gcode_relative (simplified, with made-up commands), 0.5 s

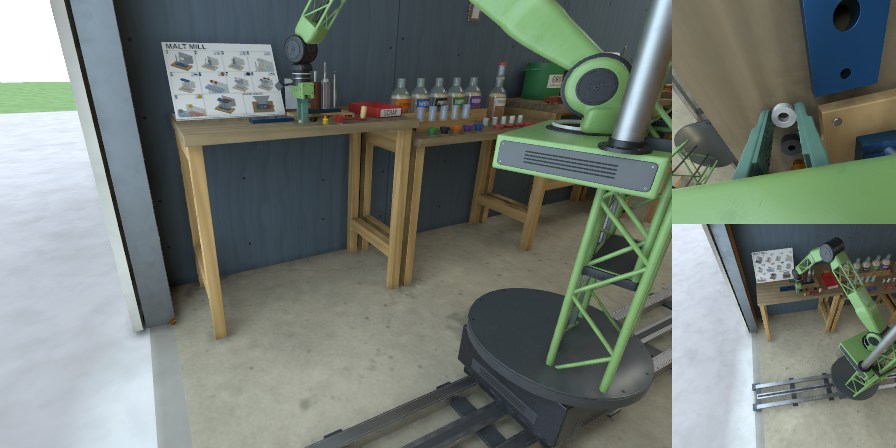R 904 211 800, 0 0 -100, 95 -31 0, 28. Base. Camera -192 1126 1018, 65 -65 -40, -70 -71 1

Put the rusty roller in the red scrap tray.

G91 G1 X0.1 Y-0.1 Z15.6 A0.0 B0.0 C0.0 S37.1
